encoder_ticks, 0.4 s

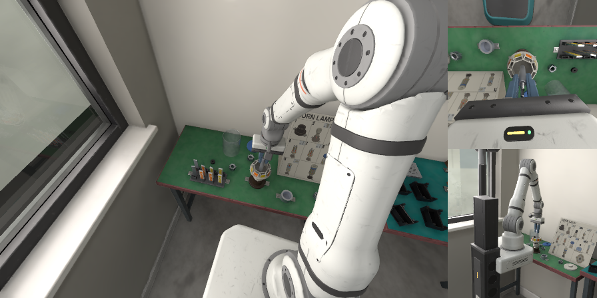R joints -21 20 128 0 31 -167, 433 146 936, 0 0 -100, -15 99 0, 15. Torso joints 524. Base. Camera -6 172 1547, 58 18 -80, 30 -95 0
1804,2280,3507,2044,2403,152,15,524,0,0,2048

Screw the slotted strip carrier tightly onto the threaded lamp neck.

1804,2289,3511,2044,2390,153,0,524,0,0,2048
